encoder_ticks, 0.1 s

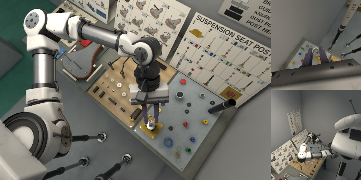R joints -49 98 78 128 -143 -73 -115, 473 -202 296, -54 -45 -71, -64 77 -1, 22. Torso joints 668. Base. Camera 423 -233 790, 19 26 -95, 60 -80 -9
1488,3164,2935,3504,416,1221,742,22,668,0,0,2048

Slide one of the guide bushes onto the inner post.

1490,3167,2946,3508,419,1232,746,0,667,0,0,2048
